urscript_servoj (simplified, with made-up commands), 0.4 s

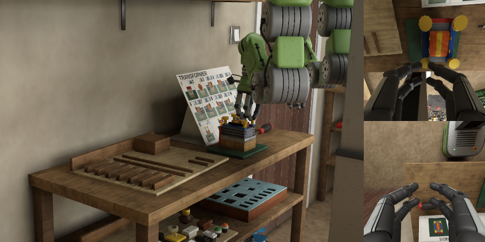R joints 51 -24 88 49 60 -148 -80, 333 -505 135, 0 0 -100, 0 100 0, 22, tips 18 -19 147, 18 19 147, -18 19 147, -18 -19 146. L joints -50 -15 80 51 66 -155 -157, 353 -122 146, 0 0 -100, -5 -100 0, 10, tips 19 14 145, 18 -13 145, -18 -12 145, -18 11 145. Torso joints 761. Base. Camera -513 1476 536, 57 -79 -22, -81 -59 2
right: servoj([0.8828, -0.4113, 1.5304, 0.8516, 1.0528, -2.5881, -1.3974])
right: rq_move(210)
right: set_thumb([0.018, -0.019, 0.147])
right: set_index([0.018, 0.019, 0.147])
right: set_middle([-0.018, 0.019, 0.147])
right: set_ring([-0.018, -0.019, 0.146])
left: servoj([-0.8652, -0.2532, 1.3955, 0.8820, 1.1604, -2.7138, -2.7326])
left: rq_move(234)
left: set_thumb([0.019, 0.014, 0.145])
left: set_index([0.018, -0.013, 0.145])
left: set_middle([-0.018, -0.012, 0.145])
left: set_ring([-0.018, 0.011, 0.145])
set_torso([0.761])
set_base([0.000, 0.000, 0.0000])

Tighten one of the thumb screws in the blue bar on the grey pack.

right: servoj([0.8823, -0.4096, 1.5287, 0.8509, 1.0520, -2.5873, -1.3976])
right: rq_move(209)
right: set_thumb([0.018, -0.020, 0.146])
right: set_index([0.018, 0.020, 0.147])
right: set_ring([-0.018, -0.019, 0.147])
left: servoj([-0.8617, -0.3128, 1.5676, 0.6923, 1.0086, -2.5361, -2.0022])
left: rq_move(210)
left: set_thumb([0.019, 0.019, 0.147])
left: set_index([0.018, -0.019, 0.147])
left: set_middle([-0.018, -0.020, 0.147])
left: set_ring([-0.018, 0.019, 0.146])
set_base([0.000, 0.000, -0.0001])
